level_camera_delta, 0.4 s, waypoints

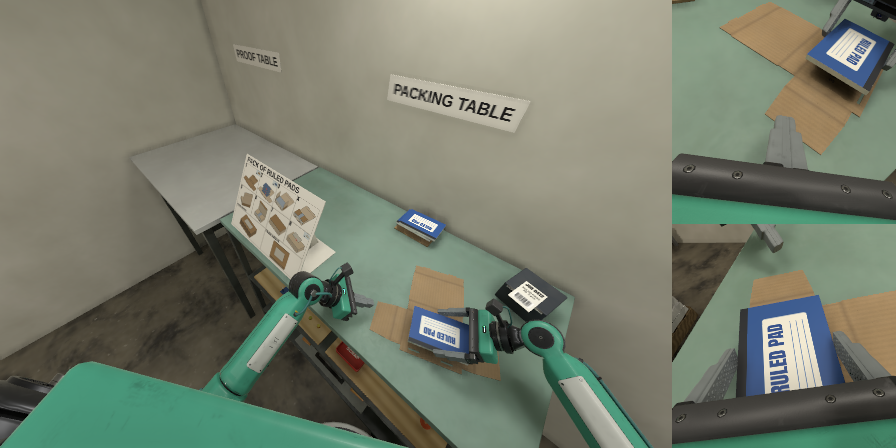R 279 645 260, -75 58 31, 38 1 92, 104. L 94 644 342, 81 57 11, 14 0 -99, 0. Base. Camera 1592, 0 69 72, 100 0 0

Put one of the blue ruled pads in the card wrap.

R492528506499498500488 L500500500 B500500500
